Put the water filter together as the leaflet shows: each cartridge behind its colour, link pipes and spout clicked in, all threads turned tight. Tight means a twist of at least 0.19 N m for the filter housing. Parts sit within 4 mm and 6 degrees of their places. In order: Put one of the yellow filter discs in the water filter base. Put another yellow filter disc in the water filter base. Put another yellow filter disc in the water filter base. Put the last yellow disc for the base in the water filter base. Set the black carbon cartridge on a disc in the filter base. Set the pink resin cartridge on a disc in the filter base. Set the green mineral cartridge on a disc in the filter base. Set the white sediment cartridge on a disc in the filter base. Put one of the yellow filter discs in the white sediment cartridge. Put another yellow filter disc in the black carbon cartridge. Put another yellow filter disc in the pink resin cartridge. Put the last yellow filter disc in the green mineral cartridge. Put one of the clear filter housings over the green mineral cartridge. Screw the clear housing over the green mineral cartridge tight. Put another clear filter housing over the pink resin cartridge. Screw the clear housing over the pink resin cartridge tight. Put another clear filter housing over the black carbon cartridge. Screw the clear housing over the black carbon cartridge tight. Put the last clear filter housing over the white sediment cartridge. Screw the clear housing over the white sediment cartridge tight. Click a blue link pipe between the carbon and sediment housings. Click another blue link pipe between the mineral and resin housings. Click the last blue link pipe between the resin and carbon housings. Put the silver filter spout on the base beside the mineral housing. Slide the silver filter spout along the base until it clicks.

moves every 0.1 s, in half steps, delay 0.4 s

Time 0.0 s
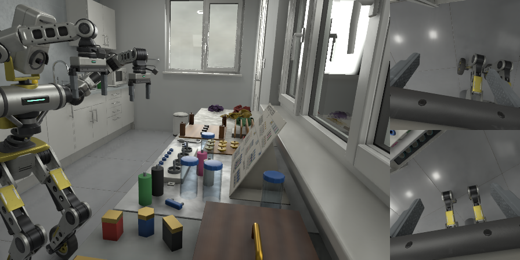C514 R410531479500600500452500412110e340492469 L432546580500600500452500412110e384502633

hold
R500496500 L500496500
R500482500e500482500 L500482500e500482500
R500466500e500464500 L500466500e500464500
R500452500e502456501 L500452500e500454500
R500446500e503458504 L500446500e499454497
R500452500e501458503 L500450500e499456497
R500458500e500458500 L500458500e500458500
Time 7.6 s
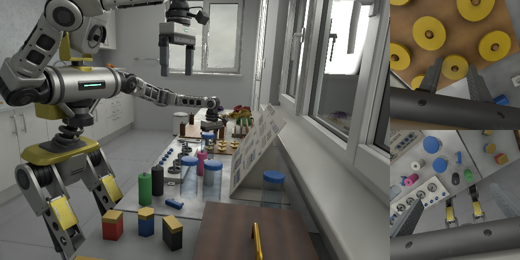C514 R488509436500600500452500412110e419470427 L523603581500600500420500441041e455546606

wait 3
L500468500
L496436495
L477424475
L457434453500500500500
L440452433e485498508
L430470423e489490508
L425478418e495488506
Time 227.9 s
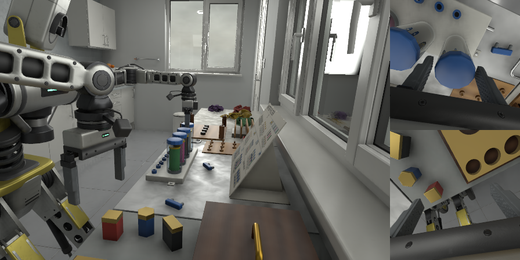C514 R454564371500600500457500410110e404497320 L492573548500600500502500600069e423516564

L500500500500390500500
L500500500500390500500e501494498
L500500500499390502500
L500498500500390500500
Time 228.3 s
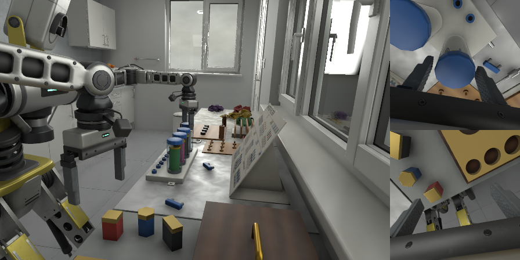C514 R454564371500600500457500410110e404497320 L493573548500600500443500582069e422517565

L499502502500388500500
L500500500500388500500
L500500500499390502500
L500500500499390502500e504492497
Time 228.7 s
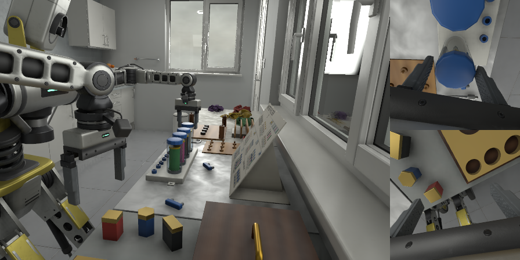C514 R454564371500600500457500410110e404497320 L493573548500600500401500515069e422516564

L500500500500390500500
L500500500500390500500
L500502500500390500500
L500500500500390500500
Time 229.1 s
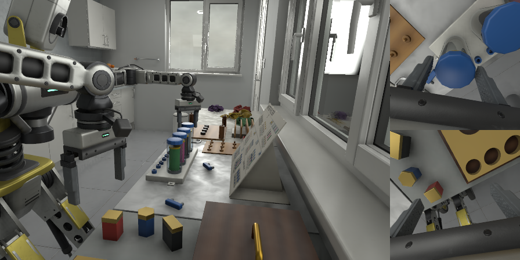C514 R454564371500600500457500410110e404497320 L493573548500600500416500446069e422517565

L500498500500390500500
L500500500500390500500
L500502500500390500500e501494498
L500500500500390500500
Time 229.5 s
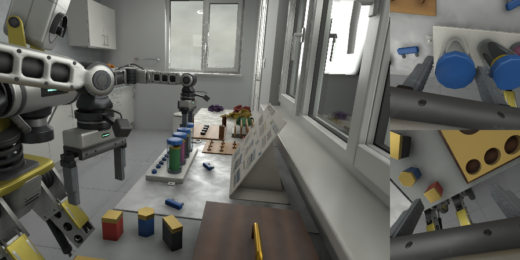C514 R454564371500600500457500410110e404497320 L493573548500600500491500400069e422516564

L501498498500390500500
L500500500500388500500
L500500500500388500500
L499500502500390500500
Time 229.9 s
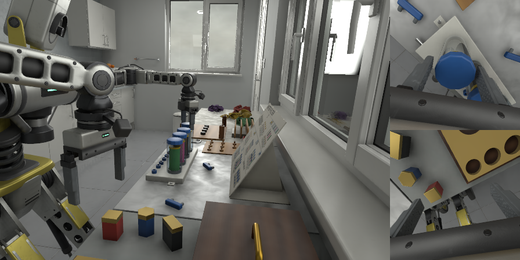C514 R454564371500600500457500410110e404497320 L493573548500600500566500425069e423516564

L500500500500390500500e498492499
L500500500500390500500
L501498498500390500500
L500500500500398500500
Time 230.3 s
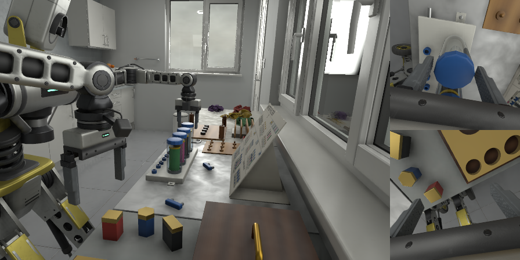C514 R454564371500600500457500410110e404497320 L493573548500600500600500498069e423516564

L500500500500434500500
hold
L500500500
hold
